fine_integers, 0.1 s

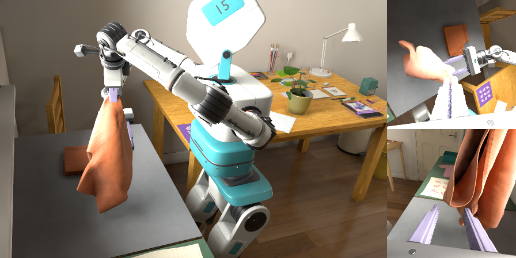R 414 -48 995, 0 92 -39, 100 0 0, 50. L 463 37 1241, -9 -49 -87, -16 -85 50, 3. Base. Camera 670 1104 1739, -36 -80 -49, -92 37 8
41425,-4814,99547,-15024,-14986,-9950,4992,46334,3696,124097,26065,-2404,-644,298,0,0,0

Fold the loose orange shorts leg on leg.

42389,-4419,100264,-15049,-14981,-9984,4992,46350,3713,124107,26050,-2381,-647,0,10,2,3
